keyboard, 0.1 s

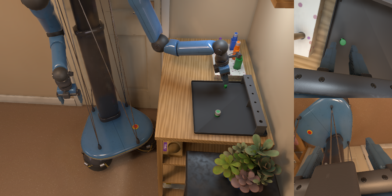R -474 1014 967, -4 99 13, -100 -3 -6, 94. L 383 937 1014, 27 96 0, 3 -1 -100, 29. Base. Camera 1821, -3 72 69, 100 5 0

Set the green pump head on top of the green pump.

L> d1 f4
